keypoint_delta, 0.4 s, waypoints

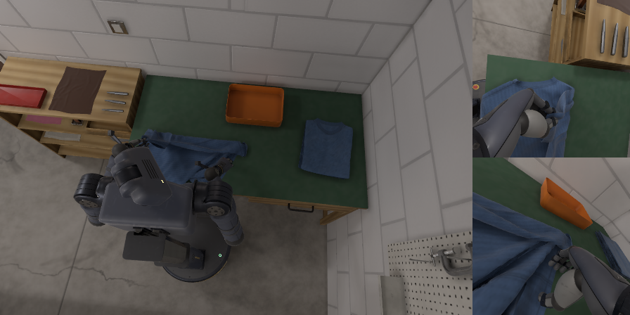R -73 1531 528, 0 100 0, 52 0 86, 55, tips 15 12 124, 21 82 125, 4 82 125, -12 82 121, -28 85 109. L -486 1399 643, 58 45 68, 55 -83 8, 0, tips 17 -46 122, 23 -56 127, 4 -46 125, -13 -47 121, -27 -49 110. Base. Camera 2361, 0 93 36, 100 0 0

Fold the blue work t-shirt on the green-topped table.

R499509500502499505499499496t500500500m500500500l500500500 L500500500t505463475i495533484m502512493r500500500 B500500500
